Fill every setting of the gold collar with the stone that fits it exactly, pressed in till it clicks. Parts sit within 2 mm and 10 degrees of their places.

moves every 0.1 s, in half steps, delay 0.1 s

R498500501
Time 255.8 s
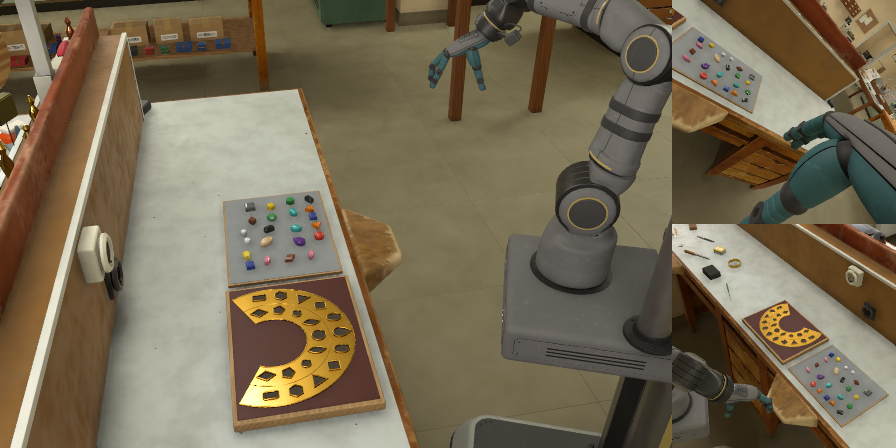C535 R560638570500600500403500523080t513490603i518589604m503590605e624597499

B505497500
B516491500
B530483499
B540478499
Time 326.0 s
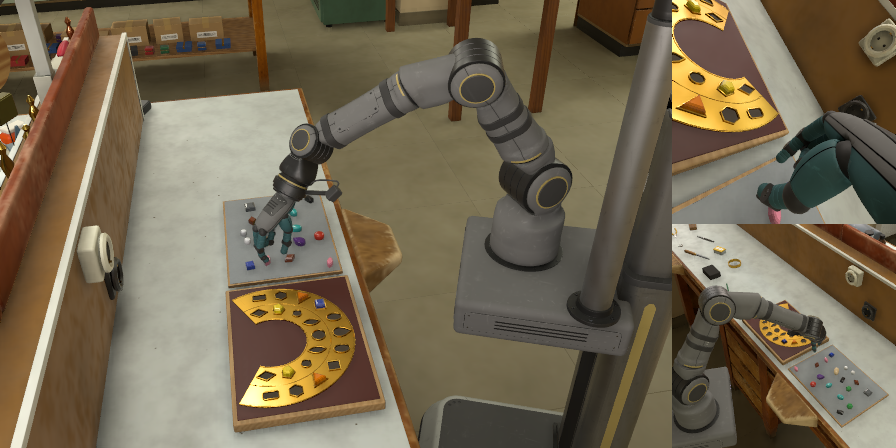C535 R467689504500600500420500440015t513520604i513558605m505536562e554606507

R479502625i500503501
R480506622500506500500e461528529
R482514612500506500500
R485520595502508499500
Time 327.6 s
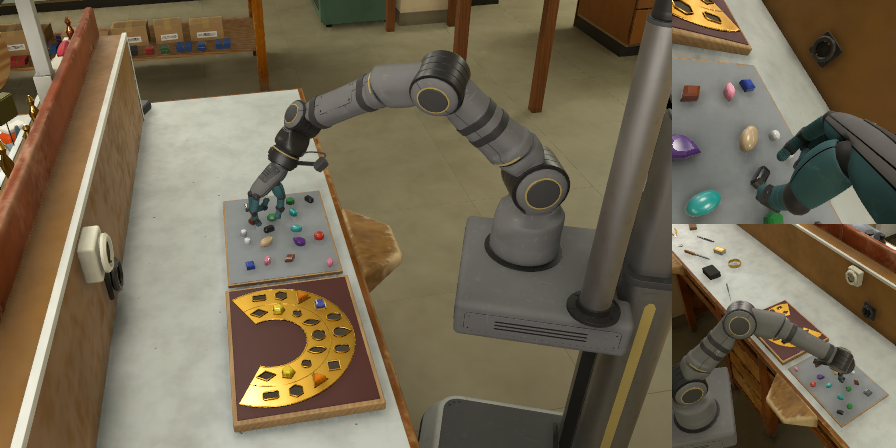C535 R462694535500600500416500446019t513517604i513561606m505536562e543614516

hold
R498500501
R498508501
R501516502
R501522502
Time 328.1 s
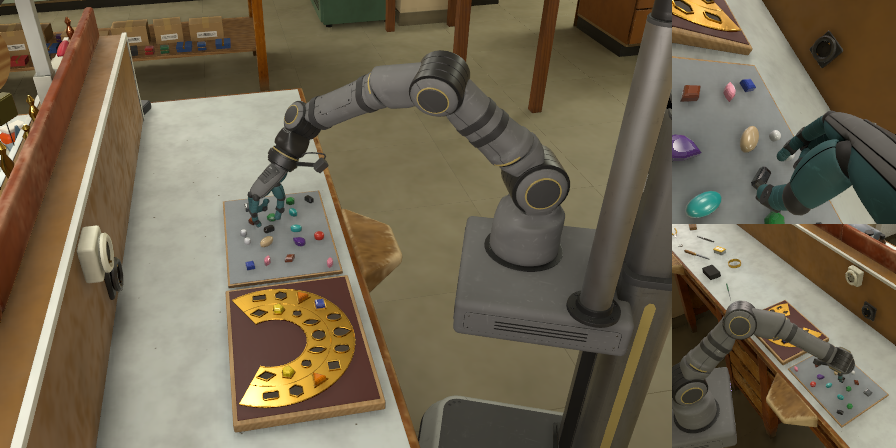C535 R462695535500600500416500446019t513517604i513561606m505536562e543614516

R501524502
R500520500
R501514502
hold
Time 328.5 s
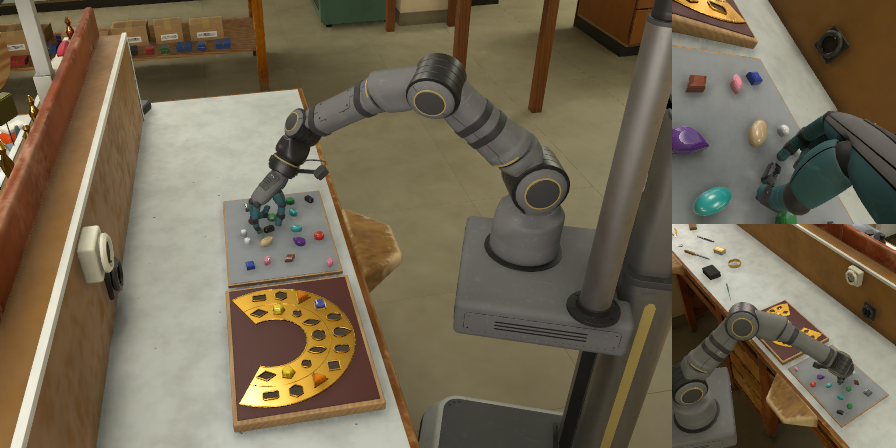C535 R462699535500600500416500446019t513517604i513561606m505536562e542615517

R501502502
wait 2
Rt500505501i500494500
hold
Rt500505500i500494500
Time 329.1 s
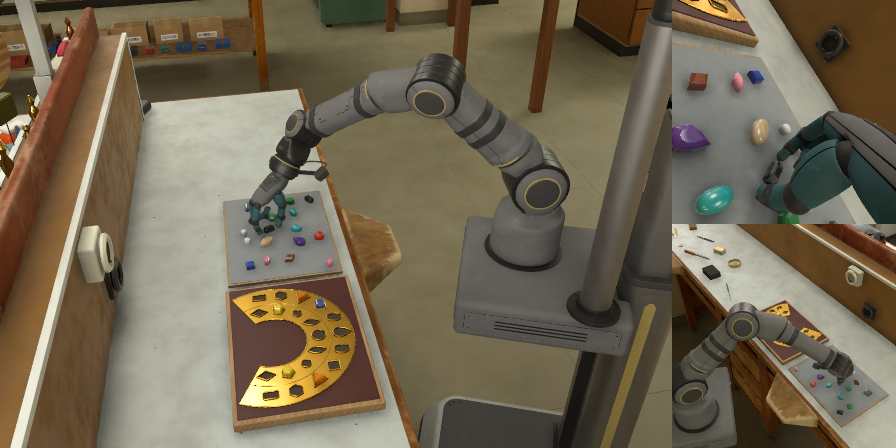C535 R462699535500600500416500446016t513519605i513560606m505536562e542615517

Rt500506500i500493500
Rt500505500i500493500
Rt500502500i501492500
Rt500504499i501493498
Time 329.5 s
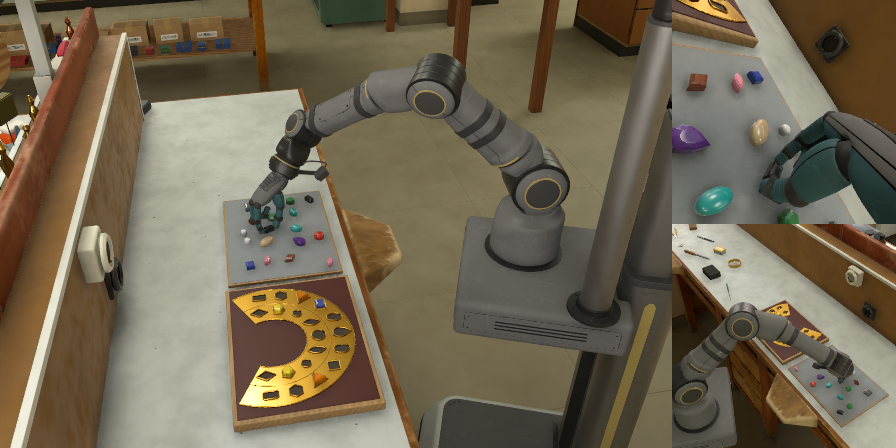C535 R462699535500600500416500446010t513524605i512555607m505536562e542615517

Rt500507498i501491497m500500498
Rm500500497
Rt500510498i501490498
Rm500500497
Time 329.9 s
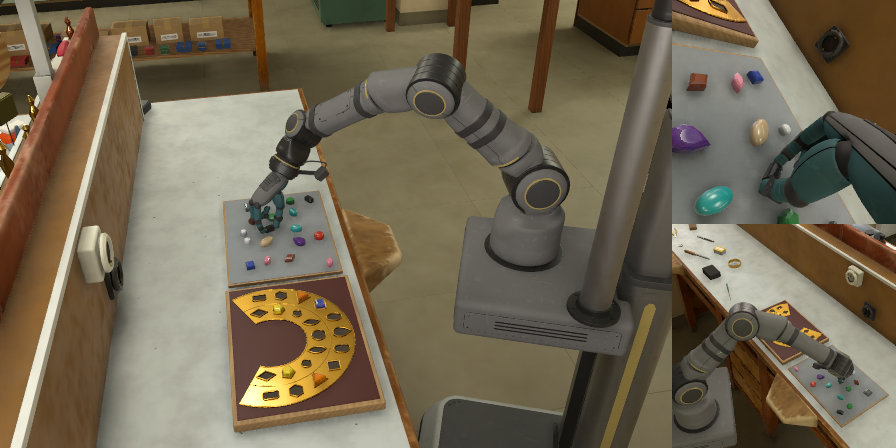C535 R462699535500600500416500446009t513523605i513554606m505537560e542615517

hold
hold
Rt501509498m500500497
R499492503
R499474503
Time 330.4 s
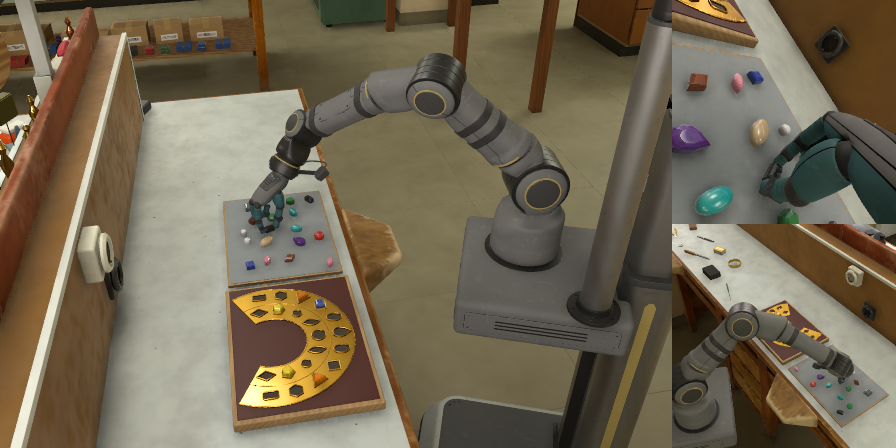C535 R462699535500600500416500446009t512523605i513553607m505537557e542615517

R499460494500502500500
R501458479500506500500
R502464457500512500500
R499468432500516500500
